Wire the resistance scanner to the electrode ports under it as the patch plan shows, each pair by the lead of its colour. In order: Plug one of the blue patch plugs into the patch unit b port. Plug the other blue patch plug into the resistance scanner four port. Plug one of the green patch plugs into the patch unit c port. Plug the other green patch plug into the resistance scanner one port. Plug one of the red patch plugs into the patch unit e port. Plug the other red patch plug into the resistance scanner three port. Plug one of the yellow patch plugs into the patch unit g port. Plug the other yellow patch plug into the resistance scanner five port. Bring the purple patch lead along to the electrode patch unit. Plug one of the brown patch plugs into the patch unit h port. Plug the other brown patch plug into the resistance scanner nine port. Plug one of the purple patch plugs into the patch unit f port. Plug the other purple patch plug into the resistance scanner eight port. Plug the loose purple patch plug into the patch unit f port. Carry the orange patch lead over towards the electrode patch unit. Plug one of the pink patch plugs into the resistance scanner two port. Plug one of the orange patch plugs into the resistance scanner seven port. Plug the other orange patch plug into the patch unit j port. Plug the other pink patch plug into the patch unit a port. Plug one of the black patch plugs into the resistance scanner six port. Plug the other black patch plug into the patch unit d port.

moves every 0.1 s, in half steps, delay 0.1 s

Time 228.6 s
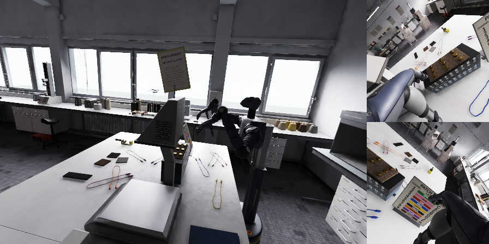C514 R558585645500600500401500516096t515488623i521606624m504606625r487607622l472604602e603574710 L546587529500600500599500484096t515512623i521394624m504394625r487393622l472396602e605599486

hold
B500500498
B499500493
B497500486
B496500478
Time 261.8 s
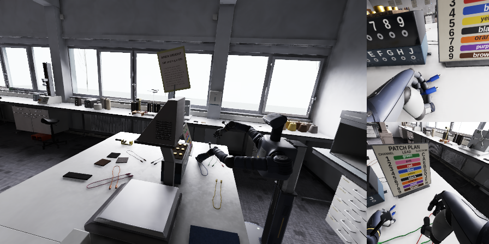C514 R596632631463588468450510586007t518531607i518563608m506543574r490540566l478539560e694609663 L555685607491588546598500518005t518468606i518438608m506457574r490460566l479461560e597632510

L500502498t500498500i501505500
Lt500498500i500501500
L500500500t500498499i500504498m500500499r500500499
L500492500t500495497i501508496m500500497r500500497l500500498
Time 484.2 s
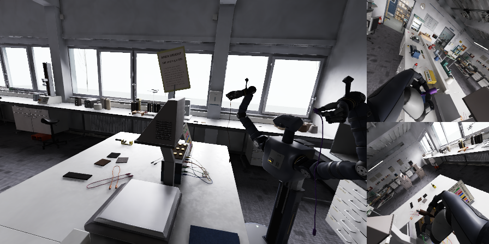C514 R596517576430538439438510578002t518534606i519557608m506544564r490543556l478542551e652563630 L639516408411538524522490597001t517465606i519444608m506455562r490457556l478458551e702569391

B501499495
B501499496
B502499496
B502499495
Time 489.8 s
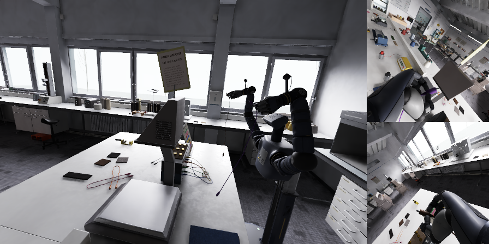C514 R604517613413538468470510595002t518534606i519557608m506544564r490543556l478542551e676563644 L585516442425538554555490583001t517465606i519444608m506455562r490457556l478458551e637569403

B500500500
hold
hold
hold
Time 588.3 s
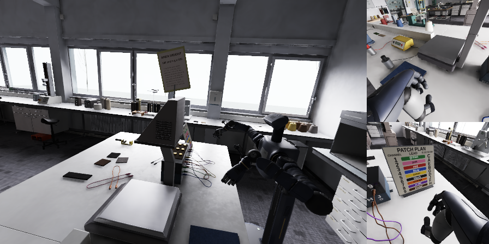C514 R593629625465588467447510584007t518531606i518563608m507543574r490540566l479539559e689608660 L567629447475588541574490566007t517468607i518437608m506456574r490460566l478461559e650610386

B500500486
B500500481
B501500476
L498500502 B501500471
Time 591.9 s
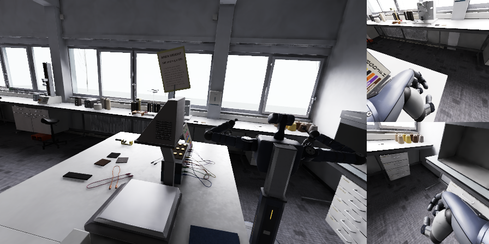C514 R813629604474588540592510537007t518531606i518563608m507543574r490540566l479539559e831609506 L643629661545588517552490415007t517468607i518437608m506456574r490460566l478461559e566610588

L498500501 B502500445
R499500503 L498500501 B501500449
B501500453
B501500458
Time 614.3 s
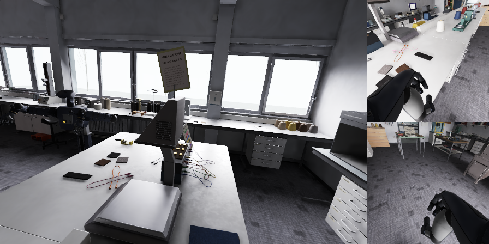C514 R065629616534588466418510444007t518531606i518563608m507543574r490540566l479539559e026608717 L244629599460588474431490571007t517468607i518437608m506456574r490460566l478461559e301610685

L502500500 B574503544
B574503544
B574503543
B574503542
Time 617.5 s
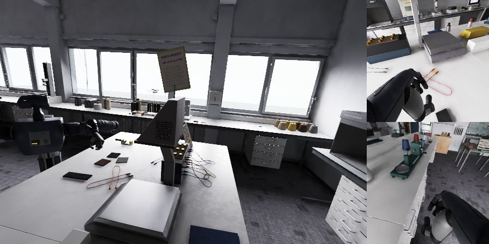C514 R184629423547588494468510406007t518531606i518563608m507543574r490540566l479539559e095608475 L338629517484588455402490515007t517468607i518437608m506456574r490460566l478461559e332610619

hold
hold
hold
hold
L513516489498492492500
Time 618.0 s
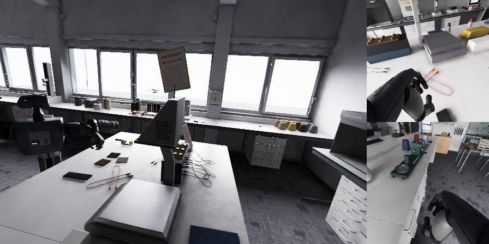C514 R184629423548588494468510406007t518531606i518563608m507543574r490540566l479539559e096608475 L338629517484588455402490515007t517468607i518437608m506456574r490460566l478461559e332610619

L529536476498484485500
L547554461499480486500
L565564451501480491500
L575570447500482496500
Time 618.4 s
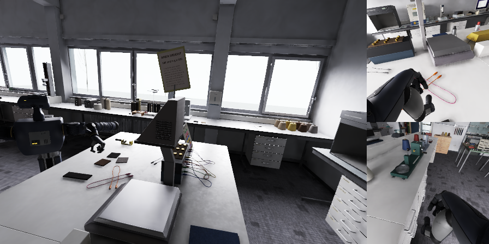C514 R184629423548588494468510406007t518531606i518563608m507543574r490540566l479539559e096608475 L345636512496588453400498506007t517468607i518437608m506456574r490460566l478461559e334611614

L576570445499484497500
L576568445498484499500
L575570447498484499500
L566580454500482500500
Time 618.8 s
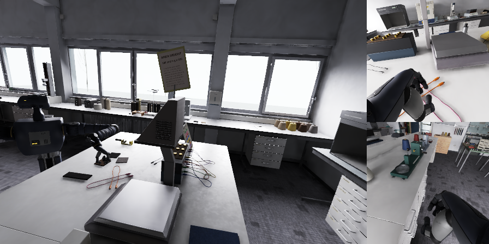C514 R184629423547588494468510406007t518531606i518563608m507543574r490540566l479539559e096608475 L361651500503588453400500493007t517468607i518437608m506456574r490460566l478461559e338615602

L555586461500480500500
L538576472499482497500e504520451
L524558484499486497500
L511528493
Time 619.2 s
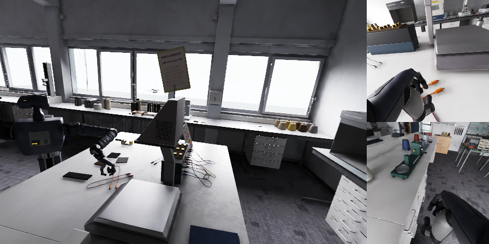C514 R184629423547588494468510406007t518531606i518563608m507543574r490540566l479539559e096609475 L373669492509588454402500480007t517468607i518437608m506456574r490460566l478461559e340621590

hold
hold
hold
L500500500
L504510500t500503500i500497500
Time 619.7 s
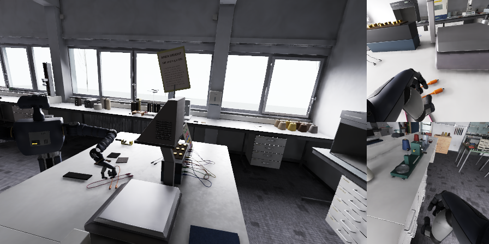C514 R184629423548588494468510406007t518531606i518563608m507543574r490540566l479539559e096609475 L375672491511588454403500477007t517468607i518437608m506456574r490460566l478461559e340622588

L511528502
L515542502
L517546503500502500500
L514540499
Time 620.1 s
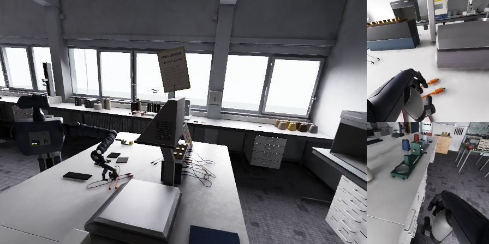C514 R184629423548588494468510406007t518531606i518563608m507543574r490540566l479539559e096609475 L377677491511588454403500477011t517471607i518435608m506456574r490460566l478461559e340623587

L509532494
L504522486
L504512479
L505506477
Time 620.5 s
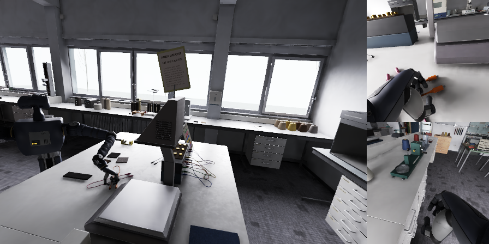C514 R184629423547588494468510406007t518531606i518563608m507543574r490540566l479539559e096609475 L379685489510588454402500478011t517471607i518434608m506456574r490460566l478461559e340626585

L505504477
L503504483
L502504489i499500500
L501504494t500501500
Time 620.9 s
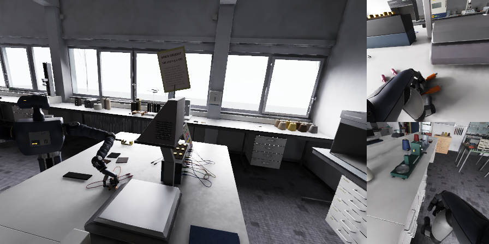C514 R184629423548588494468510406007t518531606i518563608m507543574r490540566l479539559e096609475 L380685485511588454402500478011t517471606i518434608m506456574r490460566l478461559e339627580

hold
hold
hold
hold
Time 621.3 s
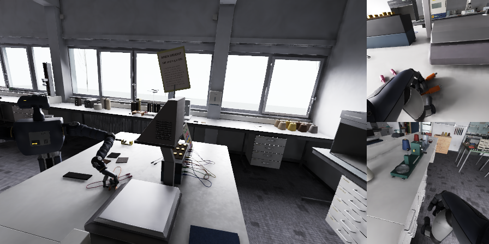C514 R184629423548588494468510406007t518531606i518563608m507543574r490540566l479539559e096609475 L380685485511588454402501478012t517472606i517434608m506456574r490460566l478461559e339627580

Lt500496500i500504500
L500502500t500495500i500505500
Li501505500
L501500498i501505500
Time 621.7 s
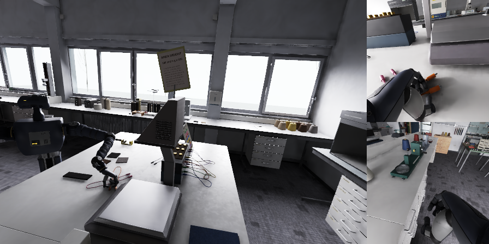C514 R184629423548588494468510406007t518531606i518563608m507543574r490540566l479539559e096609475 L380685485511588454402500478008t518469606i518437608m506457574r490460566l478461559e339627580

Li501505500
L500500500t500499500i500505500
Lt500498500i500505500
Lt500497500i500505500
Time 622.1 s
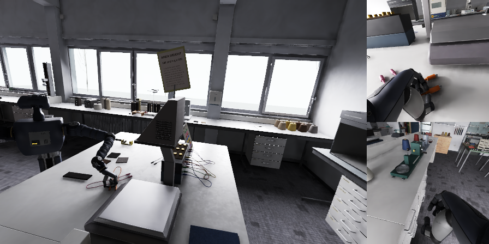C514 R184629423547588494468510406007t518531606i518563608m507543574r490540566l479539559e096609475 L380685484510588454402500478002t518466606i519443608m506457574r490460566l478461559e339627580

L500490500t500496500i501505499
L500478500t500499499i500502498
L500460500t500496497i501505496m500500498r500500498l501500499
L500452500t501495497i501506497m500500497r500500497l501500497
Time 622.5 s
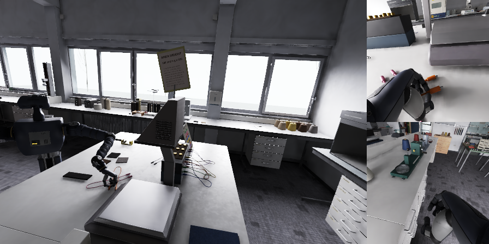C514 R184629423547588494468510406007t518531606i518563608m507543574r490540566l479539559e096609475 L380683484510588454402500478000t517465607i519446608m506457574r490460566l478461559e340627580

L499468502t501496498i501505498m500500497
Lm500500497r500500497l501500497
Lm500500497r500500497
Lm500500497l500500498
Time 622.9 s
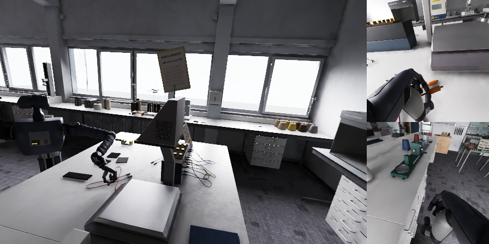C514 R184629423548588494468510406007t518531606i518563608m507543574r490540566l479539559e096609475 L380677485510588454402500478000t518465606i519447607m506456571r490460563l479461556e340624581

Lm500500497r500500497l500500498
hold
L501498498m500500497r500499498l500499498
hold
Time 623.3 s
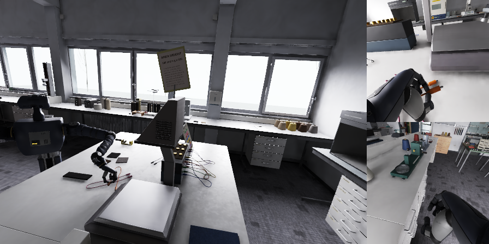C514 R184629423547588494468510406007t518531606i518563608m507543574r490540566l479539559e096609475 L380677485510588454402500478000t518465606i519447607m506456567r490460559l479460554e340624581

hold
Lm500499498r499499499l500499499
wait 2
L476510474500502500500r500499499
L458520451500504500500
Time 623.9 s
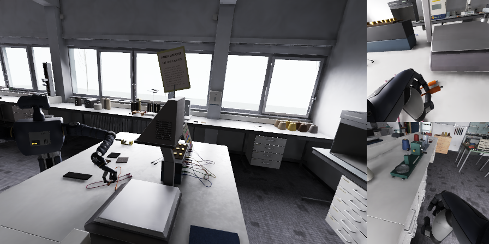C514 R184629423547588494468510406007t518531606i518563608m507543574r490540566l479539559e096609475 L380677484510588454402500478000t518465606i519447607m506455564r490459557l478459552e340624581

L463528454500504500500
L479530473500504500500
L490528489
L496524500
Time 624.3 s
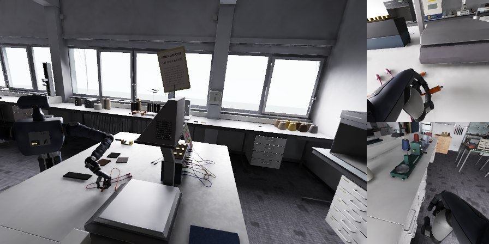C514 R184629423548588494468511406007t518531606i518563608m507543574r490540566l479539559e096609475 L373683475509588454402500482000t518465606i519447607m506455564r490458557l478459552e339628573

L499514502
hold
L500500500
hold
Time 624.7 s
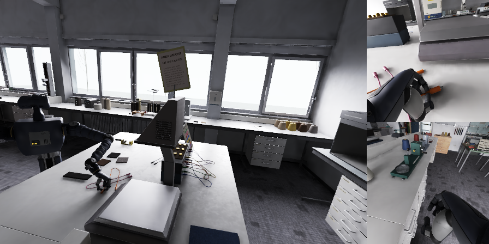C514 R184629423547588494468510406007t518531606i518563608m507543574r490540566l479539559e096609475 L372685475509588454402500482000t518465606i519447607m506455564r490458557l478459552e339629573

hold
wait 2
L502500501
hold
hold
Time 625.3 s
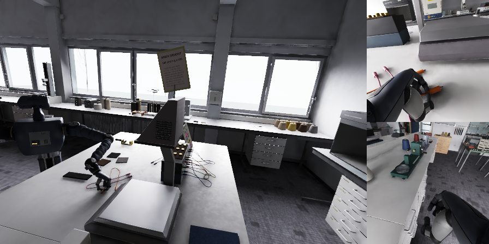C514 R184629423547588494468510406007t518531606i518563608m507543574r490540566l479539559e096609475 L372685475509588454402500482000t518465606i519447607m506455564r490458557l478459552e339629573

hold
Li500502499m500500501
Lt500501501i499496500m500502503r500501504l500500502
Lt500505501i499490500m500500506l500501503
Lt500507501i499488500m500500509r500501508l501502506
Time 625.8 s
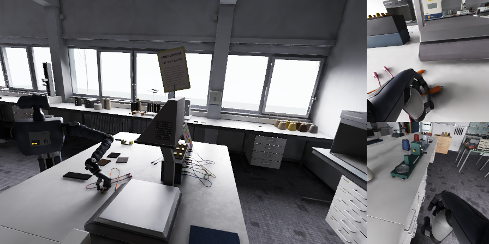C514 R184629423547588494468510406007t518531606i518563608m507543574r490540566l479539559e096609475 L373685476509588454402500482000t518465606i519446608m506456565r490458558l478459552e339629573

Lt500507500i499491500m500500507
L500496500t500505500m500500505l500501504
L496472502t500504500l500500502
L489446507t500501500
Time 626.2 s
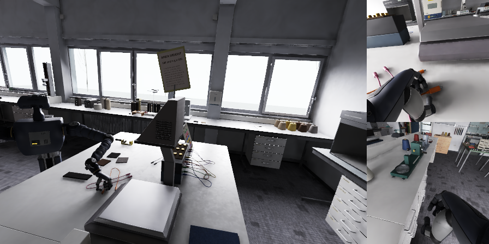C514 R184629423547588494468510406007t518531606i518563608m507543574r490540566l479539559e096609475 L373685476509588454402500482012t518472606i518434608m507457574r490459565l479461558e339629573

L479438515t500499500
L473446521t500498500
L483466513
L493490503
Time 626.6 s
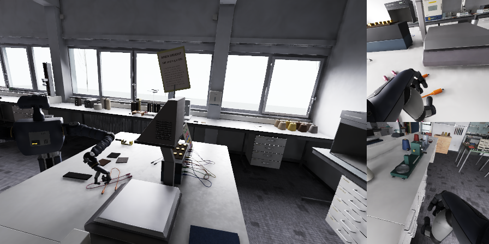C514 R184629423548588494468510406007t518531606i518563608m507543574r490540566l479539559e096609475 L369673479509588454402500482013t518473607i518434608m507456575r490459566l479461559e340625577

hold
hold
hold
hold
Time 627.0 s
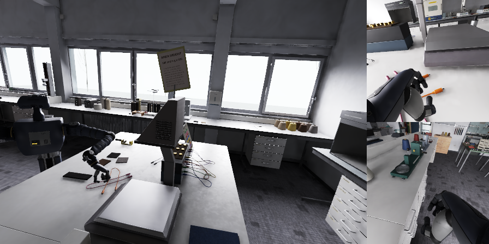C514 R184629423547588494468510406007t518531606i518563608m507543574r490540566l479539559e096609475 L368672479509588454402500482012t518472607i518434608m507456575r490459566l479461559e340624577

L520528482
L536554464500502500500
L528556466
L513544480500502500500
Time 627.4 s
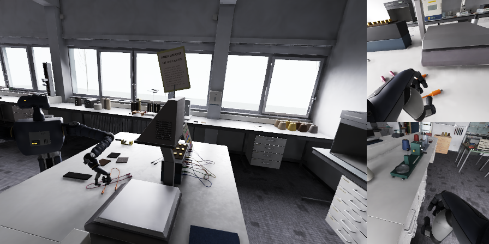C514 R184629424548588494468510406007t518531606i518563608m507543574r490540566l479539559e096609475 L372678475508588454402500482012t518472607i518434608m507456575r490459566l479461559e339626573

L502528492
L498518499
L499510502
L500508500
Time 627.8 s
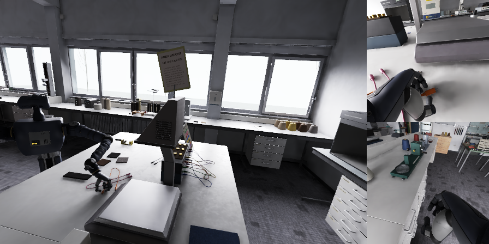C514 R184629423548588494468510406007t518531606i518563608m507543574r490540566l479539559e096609475 L373685472508588454401500483012t518472607i518434608m507456575r490459566l479461559e338629570

hold
hold
hold
Lt499497500i500504500
L500500500i500505500
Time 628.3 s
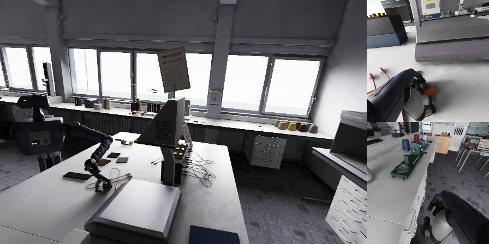C514 R184629423548588494468510406007t518531606i518563608m507543574r490540566l479539559e096609475 L373685472508588453401500483012t518472606i518434607m507456575r490459566l479461559e338630570

Lt500496500
Li501505500
Lt500498500i501505500
Lt500498500i501505500
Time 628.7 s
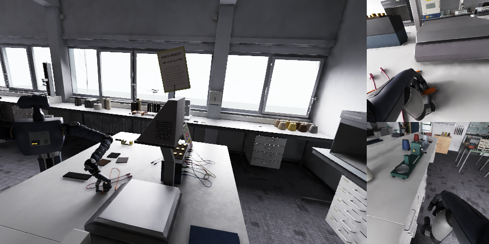C514 R184629423548588494468510406007t518531606i518563608m507543574r490540566l479539559e096609475 L373685472508588454401500483004t518468606i518440608m507456575r490459566l479461559e338630570

Lt500497500i500502500
L502498501t500499499i500502499m500500499
L502490501t500495497i501505496m500500497r500500497l500500498
L500478500t500494496i501507495l501500497
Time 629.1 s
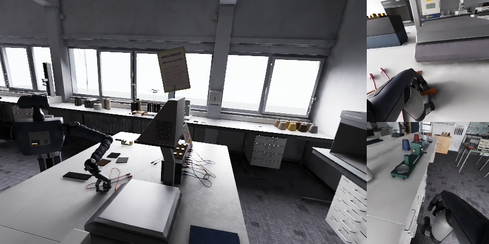C514 R184629423548588494468510406007t518531606i518563608m507543574r490540566l479539559e096609475 L373685473508588454401500483003t518467606i519442608m507456574r490459566l479461559e338630570

L498462499t500497498i500504498m500500497r500500497e504478500
L498454499t500497499m500500497r500500497l501499498
L500468500m500500497l500500498
Li501504499m500500497r500500497l500500498
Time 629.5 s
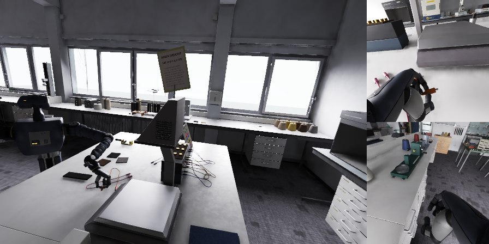C514 R184629423547588494468510406007t518531606i518563608m507543574r490540566l479539559e096608475 L373677472508588453401500483002t518466606i518443607m507456570r490459562l479460556e339626571

Lm500500497l500500498
Lm500500497r500499497l500499498
L500498500
L499494502m500500497l500499498
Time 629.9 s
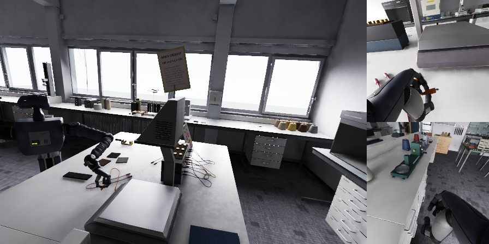C514 R184629423547588494468510406007t518531606i518563608m507543574r490540566l479539559e096608475 L373677472508588454401500483002t517466606i519443608m507456566r490459558l479460553e339625571

L491478511497500501500
L484456523m500499498r500499499l500499499
L477426538496500500500
L469404547494500499500
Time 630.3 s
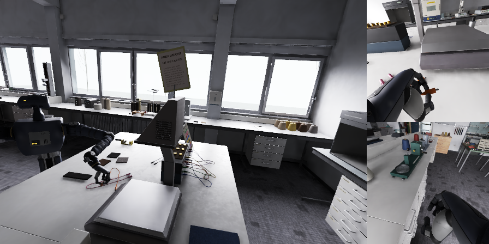C514 R184629423547588494468510406007t518531606i518563608m507543574r490540566l479539559e096608475 L371670476508588452401500483002t517466606i519443608m507455563r490458557l478459552e340624574

L466394552492502498500
L464394551493502500500t501496498i501506497r500499499
L465396549493502500500t501495498
L467396550493502500500t501494497i501507496
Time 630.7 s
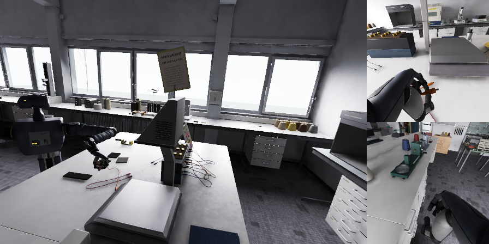C514 R184629423548588494469510406007t518531606i518563608m507543574r490540566l479539559e096608475 L363647486509584447401500484002t518466606i519443608m507455563r490457557l478458551e341617587

L466396552493500500500t501493497i501508496
L464394551493500500500t501492496i501508495
L464396551493502500500l500500499
L462398554491502499500t501490496i502509496
